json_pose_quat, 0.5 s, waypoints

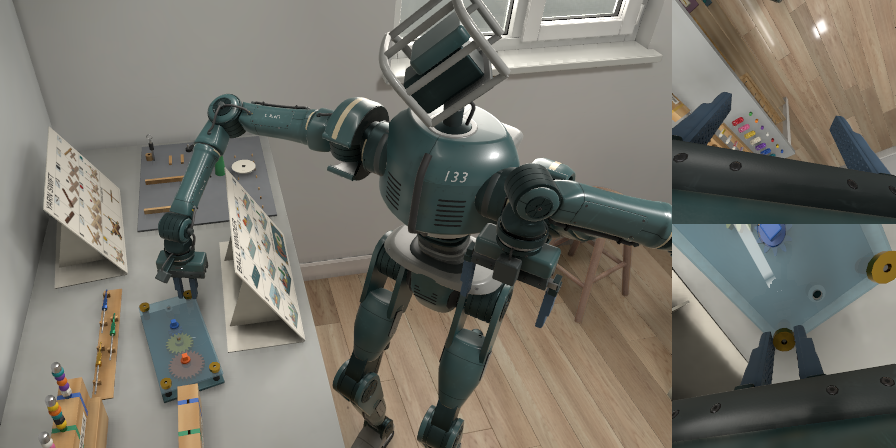R 368 -485 838, 0 0 -100, 53 -85 0, 23. L 359 260 1249, 0 0 -100, -4 100 0, 110. Base. Camera 1054 414 1932, -65 -43 -63, -57 82 2
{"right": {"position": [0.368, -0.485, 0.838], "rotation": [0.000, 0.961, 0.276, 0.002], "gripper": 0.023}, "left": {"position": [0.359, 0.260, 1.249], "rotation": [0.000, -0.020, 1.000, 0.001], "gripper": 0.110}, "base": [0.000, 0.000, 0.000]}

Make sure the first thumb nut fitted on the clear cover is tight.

{"right": {"position": [0.367, -0.484, 0.838], "rotation": [0.000, 0.989, 0.147, -0.001], "gripper": 0.000}, "left": {"position": [0.358, 0.260, 1.249]}}
